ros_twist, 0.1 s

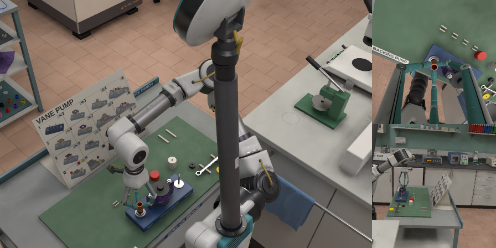R 372 49 107, -1 -4 -100, -3 -100 4, 17, tips 0 -14 200, 13 7 200, -14 8 199. Camera -281 596 1375, 45 -53 -72, -73 -68 5

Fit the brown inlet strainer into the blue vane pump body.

twist: {linear: {x: 0.016, y: 0.002, z: 0.002}, angular: {x: 0.08, y: 0.54, z: 0.00}}
gripper: {position: 0.002}
thumb: {thumb_x: 0.000, thumb_y: 0.000, thumb_z: 0.000}
index: {index_x: 0.000, index_y: 0.000, index_z: 0.000}
middle: {middle_x: 0.000, middle_y: 0.000, middle_z: 0.000}
